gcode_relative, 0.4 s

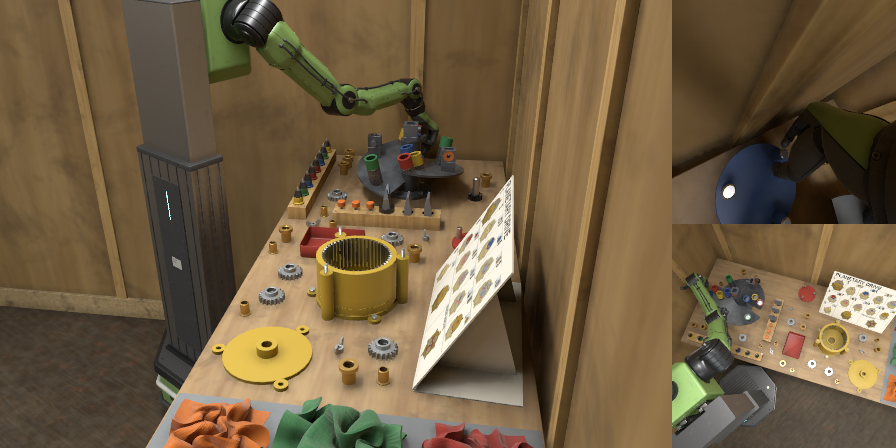R 634 -293 47, -23 8 -97, 87 -43 -24, 15, tips 15 26 124, 15 68 125, 7 43 74, -10 40 66. Base. Camera -1072 -1515 782, 65 62 -44, 68 -73 -2

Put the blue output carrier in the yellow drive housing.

G91 G1 X-0.3 Y-0.4 Z-0.3 A0.0 B0.0 C0.0 S11.1
M100 (thumb) -0.6 4.2 -0.3
M100 (index) 0.0 -3.8 -0.5
